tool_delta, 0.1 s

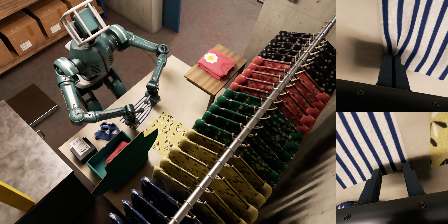R -200 1476 821, -2 100 2, 75 3 -66, 37. L -66 1487 1012, 0 100 0, -75 0 66, 3. Base. Camera 1501, 2 84 54, 100 -3 0

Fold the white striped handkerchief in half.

R501502505500500500500 L499501504499500500503 B500500500
